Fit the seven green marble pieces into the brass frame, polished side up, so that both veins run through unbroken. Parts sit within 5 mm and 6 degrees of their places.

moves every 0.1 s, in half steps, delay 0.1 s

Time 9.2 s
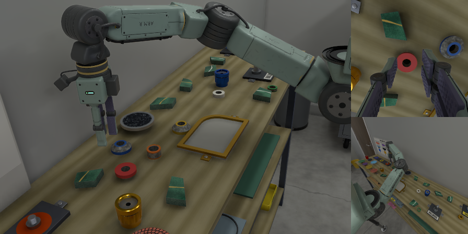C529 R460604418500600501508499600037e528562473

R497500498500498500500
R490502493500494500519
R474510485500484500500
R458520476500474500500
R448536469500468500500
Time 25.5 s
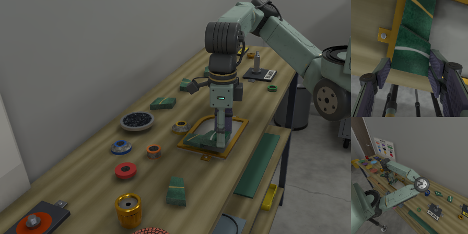C529 R528621437500600500520500598056e565569519

R500514500
R500508500
R500504500
hold
hold
R500500500500500500510
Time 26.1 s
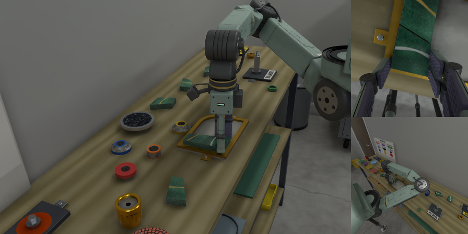C529 R528625437500600500520500598056e565571519

R500500500500500500506
hold
hold
hold
hold
R500496500
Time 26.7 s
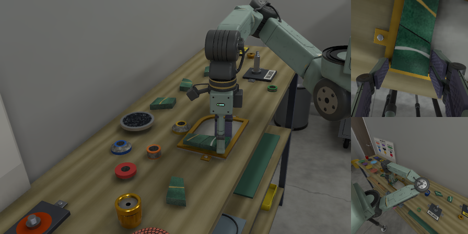C529 R528625437500600500520500598062e565570519

R499486502
R495466507500506500500
R491446516500512500517
R478436538500526500500
R465436561500542500500
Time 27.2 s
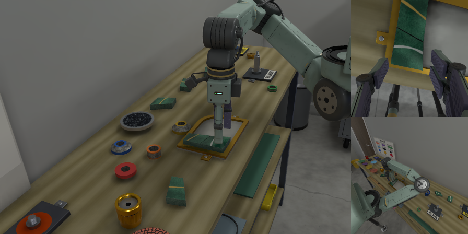C529 R527616439500600500526500597065e567568519

R452454584500560500500e550482512
R441472600500572500500
R434488610500578500500
R432496616500582500500
R432500616502584501500e519498504
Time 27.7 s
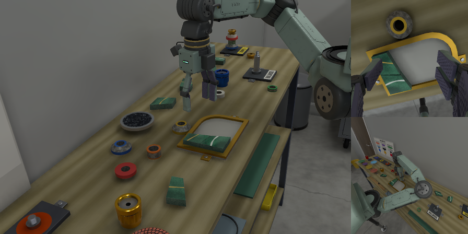C529 R513607463500600499575500566079e579563522

R433502614502582501500e499520509
R430504615503584499500e489516505
R434510610503580499500e487504498
R441524600502572501500
R448538586502562501500
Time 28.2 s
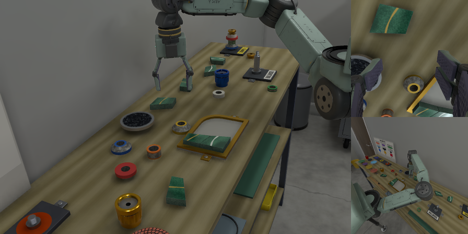C529 R496609492501600499600499499079e580565523

R464548560502544501500
R477546537503528502500
R488536518503514502500
R494520505
hold
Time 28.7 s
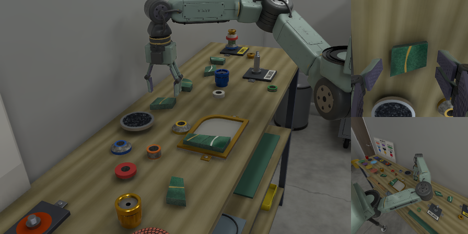C529 R490619504500600500595500470079e577568523

hold
hold
R498506499
R498514499
R500528500
R500534500
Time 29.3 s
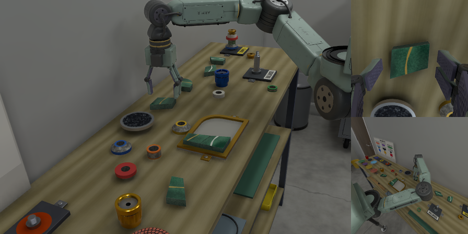C529 R489620504500600500596500470079e577569524

R500528500
R500516500
hold
hold
R500500500
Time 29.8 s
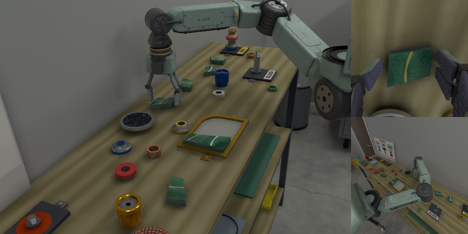C529 R489626504500600500596500470079e577571525

hold
R500500500500500500480
hold
hold
hold
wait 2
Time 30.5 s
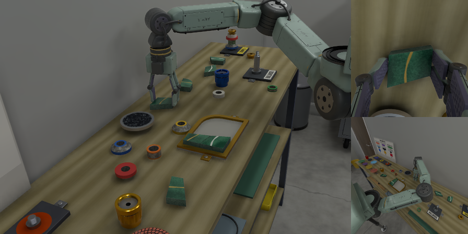C529 R489626504500600500596500470063e577571525

hold
R500500500500500500493
R500500500500500500504
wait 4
R500496500
R500488500
R500466500
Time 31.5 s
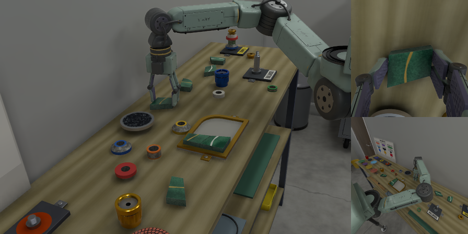C529 R489626504500600500596500470063e577571525

R501446498500496500500
R505432493500488500500
R507426486500476500500
R513436475500460500500
R519452465500444500500
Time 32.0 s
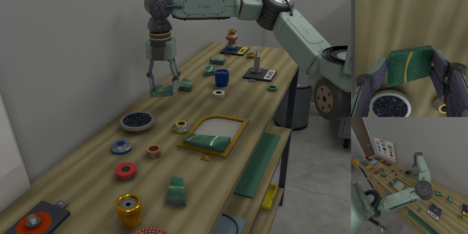C529 R490613503500600500598500478063e578565523

R524476458500430500500
R525490457500424500500e499518509
R526498452499422497500
R527500450499420497500
R527500450500420500500
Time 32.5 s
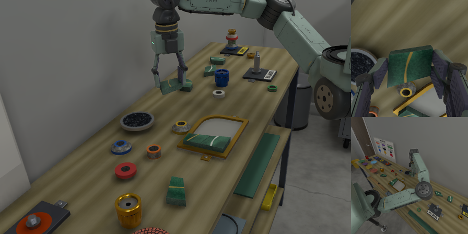C529 R496606492500600500592500538063e578567523

R527500450500418500500
R527500453498420499500
R526500452498420499500e496510502
R526498452498420499500e501496498
R529498452500420500500
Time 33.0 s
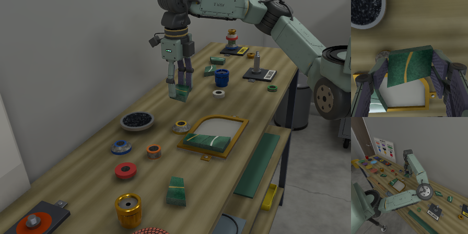C529 R503606480500600500544500590063e577571525

R529498452500420500500
R527500450500420500500e492498497
R526500452498420499500e493492495
R527498453500420500500
R526500452498420499500e487498494
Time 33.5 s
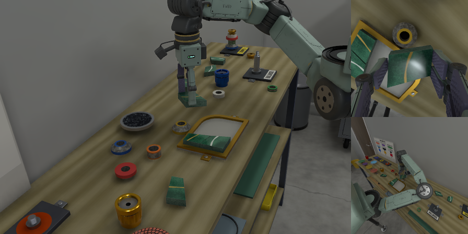C529 R510606467499600500474500596063e576570524

R526500452500420500500e487494491
R525502457501428498500e480504494
R522508462500436500500e475518497
R516522470498450499500e488510499
R511536481498466499500e504498501
